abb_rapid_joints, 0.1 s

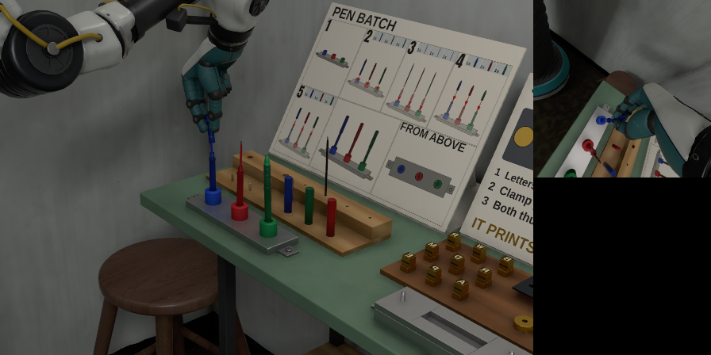R joints 30 23 78 46 -101 -72, 489 -340 147, -6 -19 -98, 28 94 -20, 0, tips 15 38 124, 24 53 125, 6 54 125, -10 42 59, -21 41 54. Torso joints 436. Base. Camera -444 -1088 579, 75 52 -40, 57 -82 0
MoveAbsJ [29.5,22.9,77.9,46.3,-101.4,-71.7], vmax, fine, tool0;
g_MoveTo 0.5;
Set_thumb [14.7,38.0,124.1];
Set_index [23.5,52.6,125.4];
Set_middle [6.0,54.3,125.3];
Set_ring [-9.8,41.9,59.2];
Set_little [-21.5,40.5,53.8];
Set_torso [436.1];
Set_base [0.0,0.0,0.0];

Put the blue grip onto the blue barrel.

MoveAbsJ [28.3,27.3,74.5,58.7,-96.4,-74.5], vmax, fine, tool0;
g_MoveTo 0.1;
Set_thumb [15.8,42.6,122.7];
Set_index [22.8,50.3,124.6];
Set_middle [5.6,51.5,123.6];
Set_ring [-9.9,42.1,59.1];
Set_little [-21.5,40.5,54.2];
Set_base [0.1,0.0,0.0];
